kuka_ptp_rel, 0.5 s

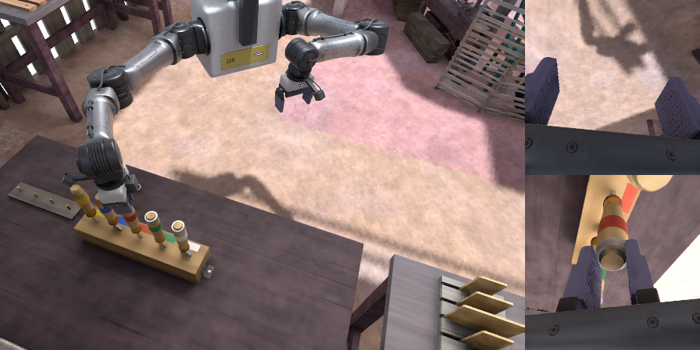R joints 100 53 -89 47 88 -101 -80, 604 -583 258, 1 1 -100, -96 28 -1, 26. L joints 104 18 -85 103 105 -96 86, 452 0 277, 0 0 -100, 0 -100 0, 94. Torso joints 261. Base. Camera 1151 -518 983, -53 32 -79, 45 89 6

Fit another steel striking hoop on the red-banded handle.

R: PTP_REL {A1 3.41, A2 0.92, A3 1.43, A4 0.71, A5 -1.16, A6 -3.25, A7 -1.37}
R: GRIP(47.8)
L: PTP_REL {A1 -0.02, A2 -0.53, A3 -0.02, A4 -0.87, A5 -0.24, A6 0.10, A7 -0.34}
